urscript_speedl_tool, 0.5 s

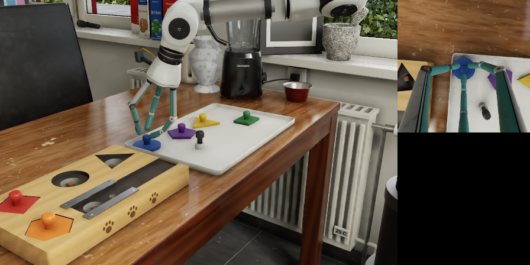R -134 380 1022, -32 93 18, 84 19 52, 25, tips 0 -18 200, 16 9 199, -16 9 199. Base. Camera 430, 0 35 94, 100 0 0

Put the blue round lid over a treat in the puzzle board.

speedl(in_tool([-0.005, 0.004, 0.018, 0.00, 0.00, 0.00]), a=5)
rq_move(252)
set_thumb([0.000, 0.020, -0.007])
set_index([-0.023, -0.012, -0.009])
set_middle([0.022, -0.012, -0.009])
set_base([0.000, 0.000, 0.000])
